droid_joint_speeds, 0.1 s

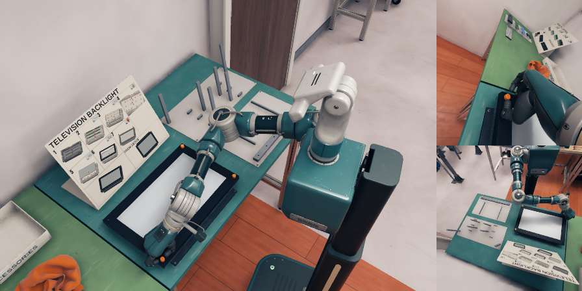R joints 74 -2 -94 93 47 -53 42, 415 298 47, 3 7 -100, 45 89 8, 11, tips 17 28 107, 18 65 108, 6 43 73, -10 42 62, -22 40 57. Torso joints 701. Base. Camera 29 692 1205, 27 -59 -76, -91 -42 -1

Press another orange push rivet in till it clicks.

[-0.02, -0.16, 0.06, -0.29, 0.09, 0.03, -0.17, 0.88, 0.000, 0.000, 0.000, 0.000, 0.000, 0.000, 0.000, 0.000, 0.000, 0.000, 0.000, 0.000, 0.000, 0.000, 0.000, -0.011, 0.000, 0.000, 0.00]
